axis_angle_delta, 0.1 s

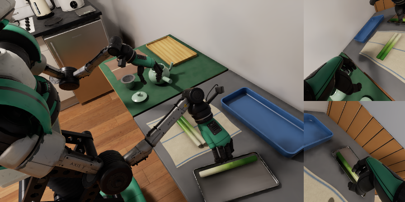R 526 -308 62, 0 0 -100, 13 -99 0, 33, tips 15 23 124, 21 70 125, 4 72 125, -12 72 122, -27 74 109. L 480 98 144, 3 -1 -100, -94 33 -3, 45, tips 15 -17 125, 21 -77 125, 4 -77 125, -12 -77 122, -28 -79 109. Base. Camera 234 -616 692, 23 71 -66, 88 -44 -17

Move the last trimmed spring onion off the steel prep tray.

right position: 0.2 -1.9 0.0; rotation: 0.01 0.00 -1.00 9.0; gripper: 3.2; thumb: 0.0 0.0 0.0; middle: 0.0 0.0 0.0; ring: 0.0 0.0 0.0; little: 0.0 0.0 0.0
left position: 0.0 0.0 0.0; gripper: 4.5; thumb: 0.0 0.0 0.0; index: 0.0 0.1 0.0; middle: 0.0 0.0 0.0; ring: 0.0 -0.1 0.0
base: 0.0 0.0 0.0
